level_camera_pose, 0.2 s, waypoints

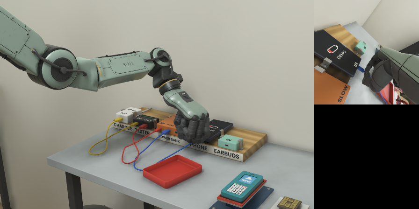R 84 503 1116, -5 99 -10, 77 -2 -64, 0, tips 22 48 130, 25 63 131, 8 54 76, -14 52 67. Base. Camera 543, -1 32 95, 100 3 0
R521626529495599490577498436000t500500500i500500500m500500500r500500500 B500500500

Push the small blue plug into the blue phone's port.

R522625531495599490577498436000t504519488i505482487
